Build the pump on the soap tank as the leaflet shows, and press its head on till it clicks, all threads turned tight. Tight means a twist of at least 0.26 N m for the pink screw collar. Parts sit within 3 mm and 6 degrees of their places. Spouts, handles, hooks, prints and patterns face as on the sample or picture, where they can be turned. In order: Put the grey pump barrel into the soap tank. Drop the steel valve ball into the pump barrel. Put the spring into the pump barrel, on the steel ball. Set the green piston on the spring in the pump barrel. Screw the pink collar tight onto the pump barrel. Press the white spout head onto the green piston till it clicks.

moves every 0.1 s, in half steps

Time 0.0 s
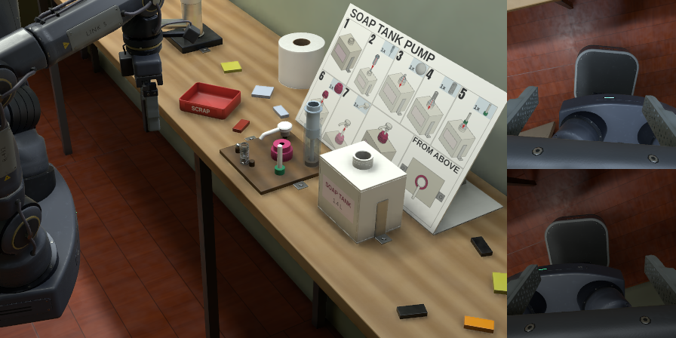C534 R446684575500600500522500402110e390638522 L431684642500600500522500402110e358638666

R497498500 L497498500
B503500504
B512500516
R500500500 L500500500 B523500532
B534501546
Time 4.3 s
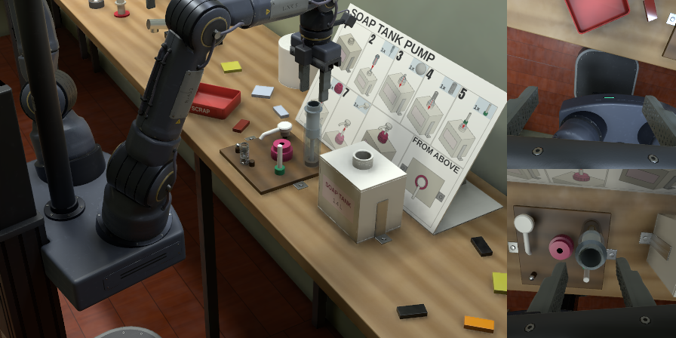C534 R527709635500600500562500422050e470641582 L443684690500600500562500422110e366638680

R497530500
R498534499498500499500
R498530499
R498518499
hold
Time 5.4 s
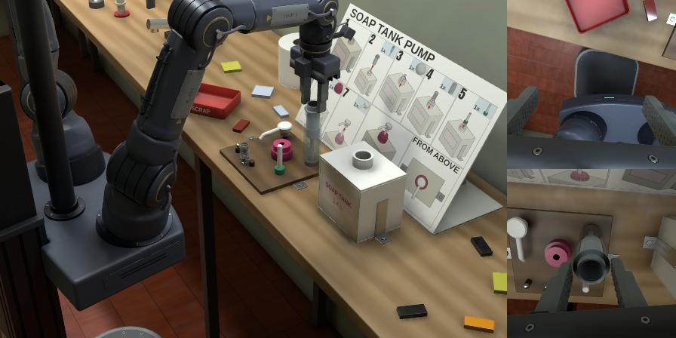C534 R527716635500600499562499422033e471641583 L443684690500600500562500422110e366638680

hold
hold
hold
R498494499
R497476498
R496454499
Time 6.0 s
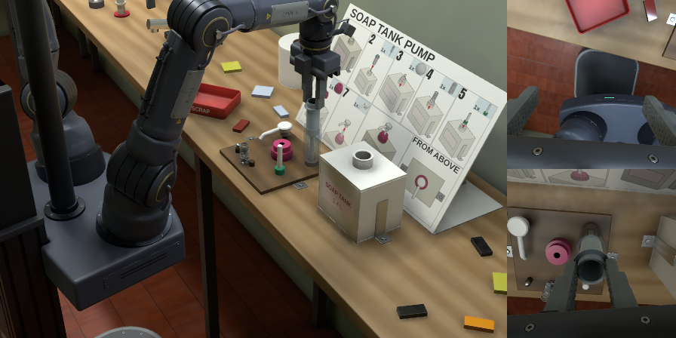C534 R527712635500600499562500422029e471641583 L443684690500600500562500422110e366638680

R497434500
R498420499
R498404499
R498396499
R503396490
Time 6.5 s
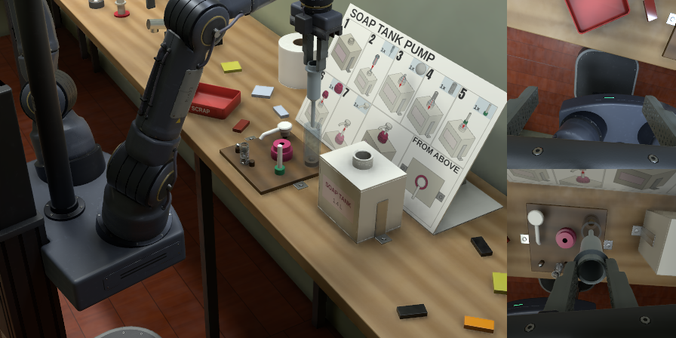C534 R527689635500600500562500422029e469640582 L443684690500600500562500422110e366638680

R509406476500500500500
R521428448
R534458422
R542482406
R544494402
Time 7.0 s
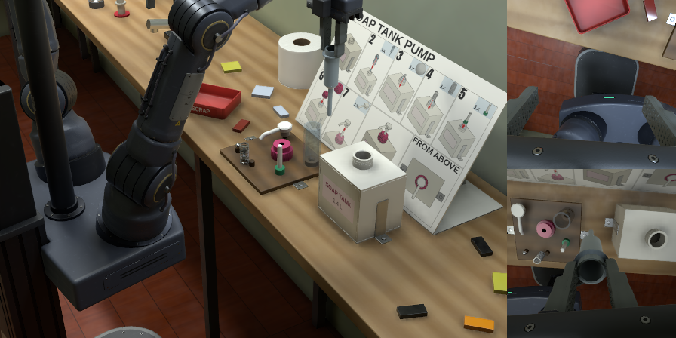C534 R536675617500600500562500422029e471641580 L443684690500600500562500422110e366638680

R543498404
R544498402
R543498404
R538500410
R528504433
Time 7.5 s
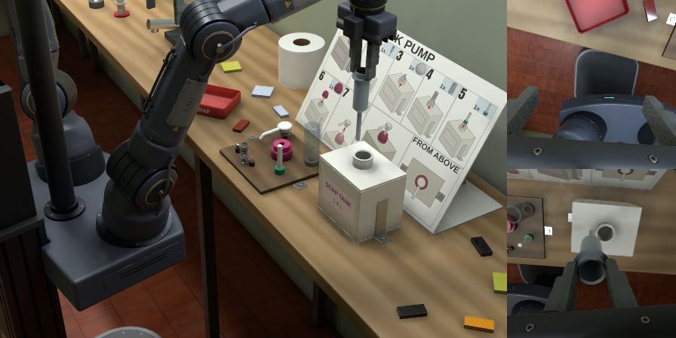C534 R548675592500600500562500422029e476643575 L443684690500600500562500422110e366638680

R519508454
R509506479
R501500493
hold
hold
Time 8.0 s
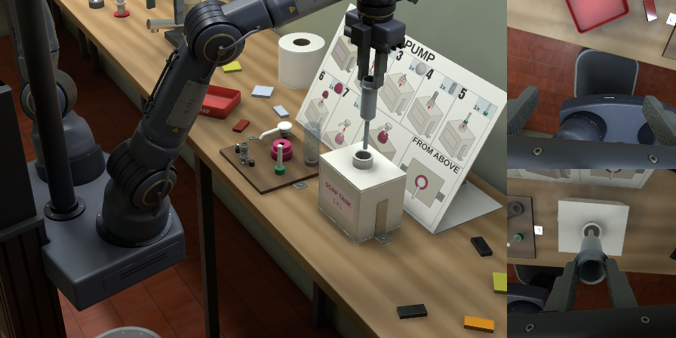C534 R550676588500600500562500422029e477644574 L443684690500600500562500422110e366638680

hold
hold
R497522498
R495548496
R495568496
R494576498
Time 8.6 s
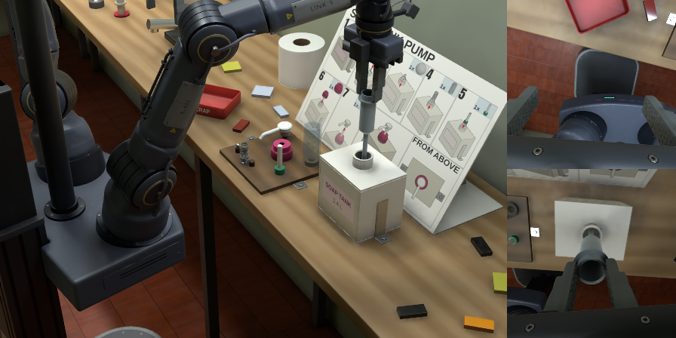C534 R550686588500600500562500422029e474643572 L443684690500600500562500422110e366638680

R494566498
R495552496
R497536498
R497528500
R497538500
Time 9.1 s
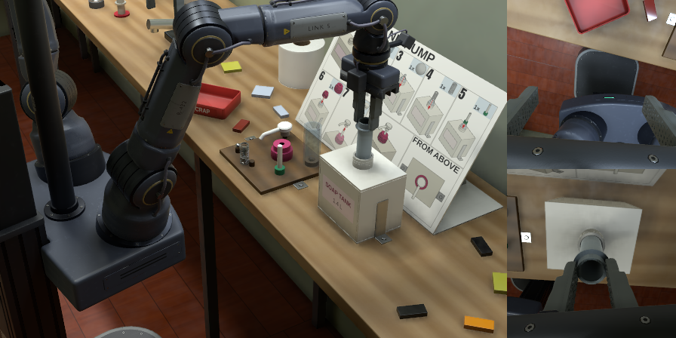C534 R549700587500600500562500422029e473642569 L443684690500600500562500422110e366638680

R497552500
R498558499
R498556499
R497542500
R497526500
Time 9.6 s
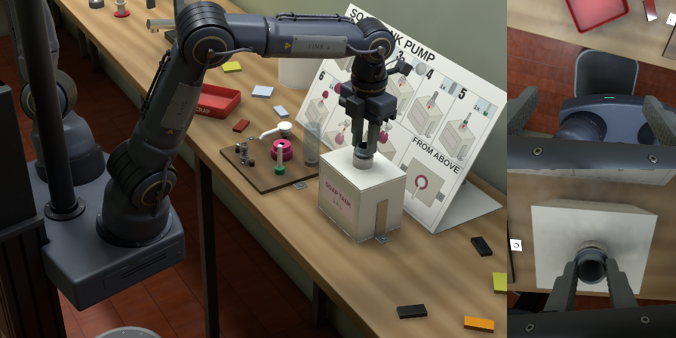C534 R549714587500600500562500422029e474643570 L443684690500600500562500422110e366638680

hold
R498502499
hold
hold
R498500499500500500514
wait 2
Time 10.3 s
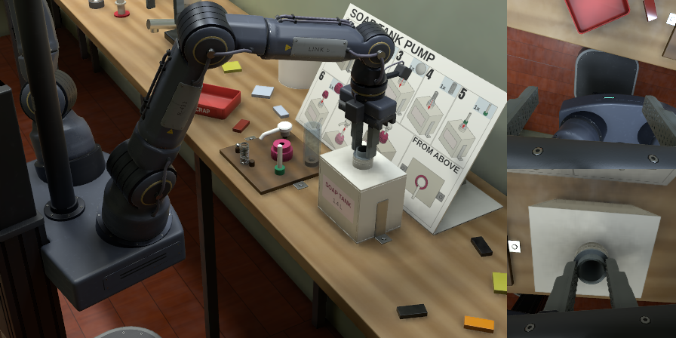C534 R549715587500600500562500422032e474643570 L443684690500600500562500422110e366638680

hold
hold
hold
R496486502501498498500
R491466505501496498500
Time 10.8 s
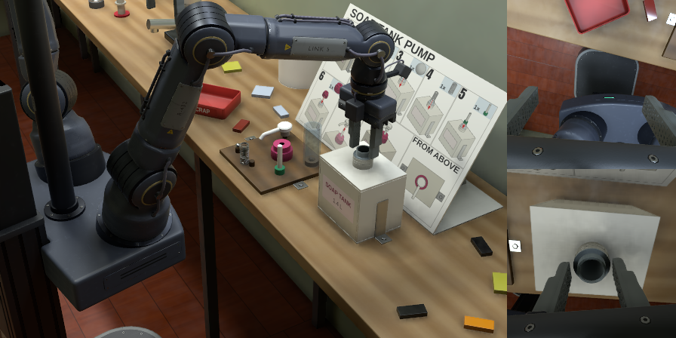C534 R549714588500600500563500422043e474643569 L443684690500600500562500422110e366638680

R474466523500492500500
R450490547500488500500
R433516562500486500500
R427528570500488500500
R426530571500488500484
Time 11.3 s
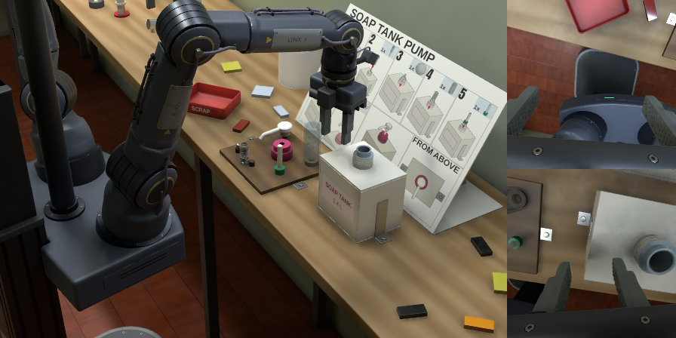C534 R534715602501600500571500429043e467640566 L443684690500600500562500422110e366638680

R427530570500488500500
R429530566500488500500
R429530566502488501500
R428532568502488501500
R428532568500488500500
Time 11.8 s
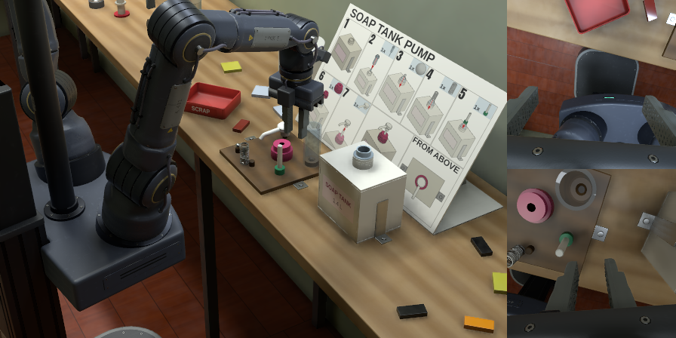C534 R515724620501600500578500438027e464639566 L443684690500600500562500422110e366638680

R429530566500488500500
R427530570502486501500
R428530568502488501500e503496538
R429532566500490500500
R431534565500490500500
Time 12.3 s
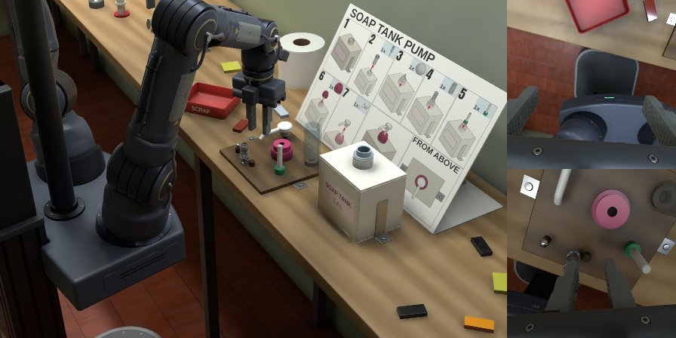C534 R496733639501600499585499447027e465639575 L443684690500600500562500422110e366638680

R433536565502488501500
R443536552502488501500
R464534533500490500500
R480524515500492500500
R492510507
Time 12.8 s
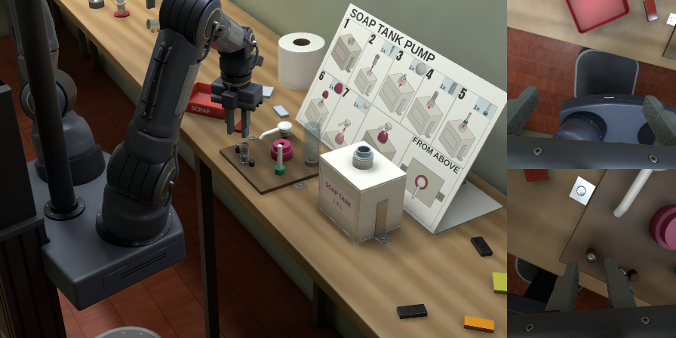C534 R485741649500600499589499455027e467639586 L443684690500600500562500422110e366638680

hold
hold
R500498497
hold
hold
R500500497
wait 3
R500518497500496500500
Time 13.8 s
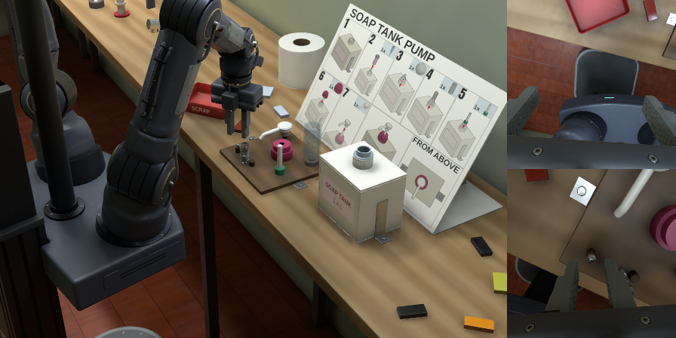C534 R485741649500600500589500455027e467639586 L443684690500600500562500422110e366638680

R498536496500492500500
R498542496500492500500
R498532499
R498518499
hold
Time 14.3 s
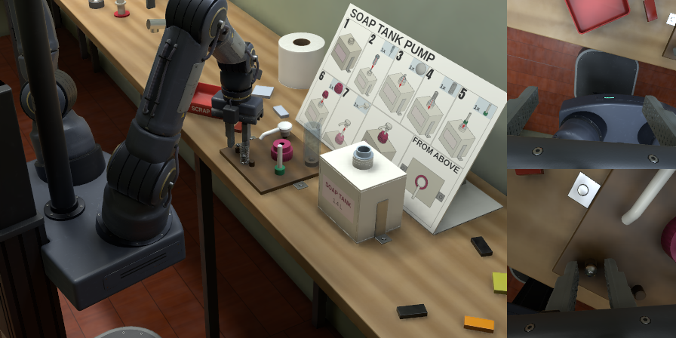C534 R485750648500600500591500459027e469641591 L443684690500600500562500422110e366638680

hold
R498498499500500500483
hold
hold
hold
hold
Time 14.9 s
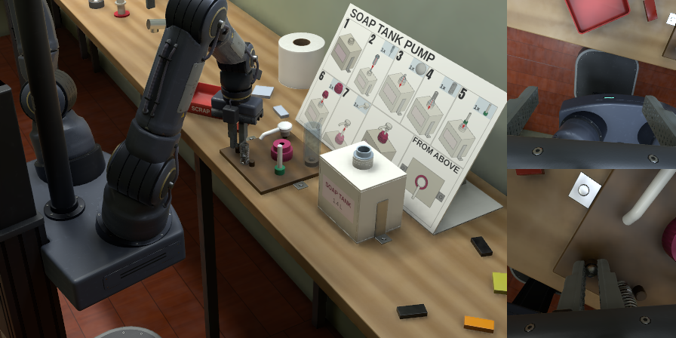C534 R485750649500600500591500459012e469641591 L443684690500600500562500422110e366638680

hold
R500496497
R500476497
R501452496
R517434478
R538432459
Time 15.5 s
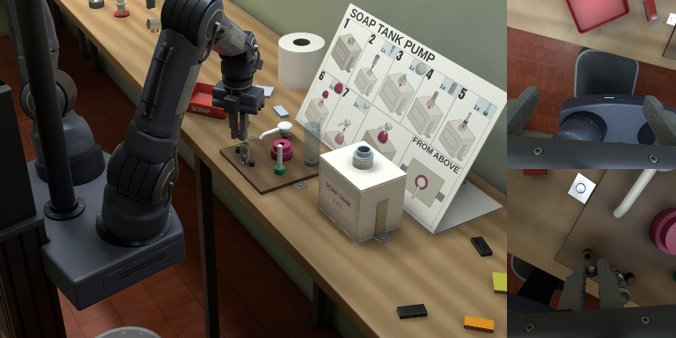C534 R487741647500600500591500459012e467639584 L443684690500600500562500422110e366638680

R556442442
R566454433500500500500
R574460426
R575464424
R571466426
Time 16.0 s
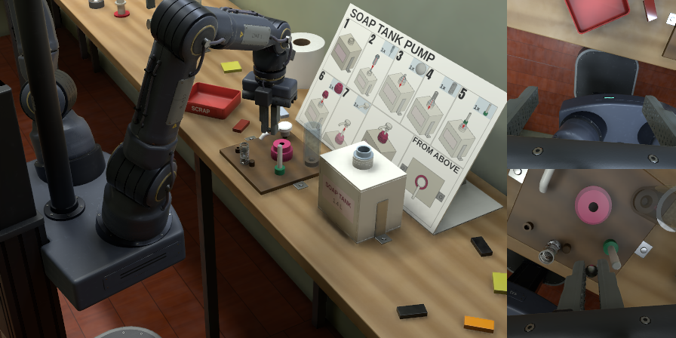C534 R505728629500600500591500459012e465639569 L443684690500600500562500422110e366638680

R571464426
R573464425
R574466426
R573466428
R573464428
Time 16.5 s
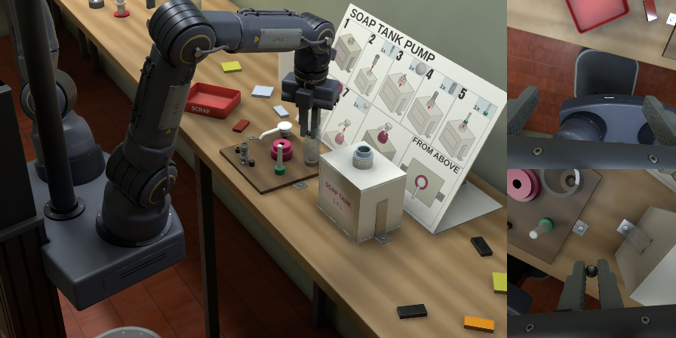C534 R526719610500600500591500459012e465639565 L443684690500600500562500422110e366638680

R571464426
R573464425
R571468426
R565476434
R547494450
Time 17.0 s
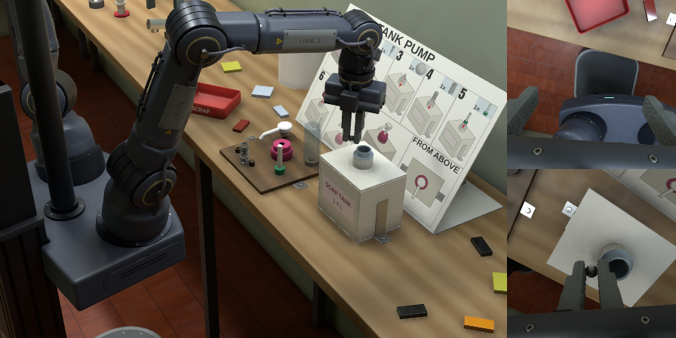C534 R545711591500600500591500459012e471642568 L443684690500600500562500422110e366638680

R526512470
R510514487
hold
hold
hold
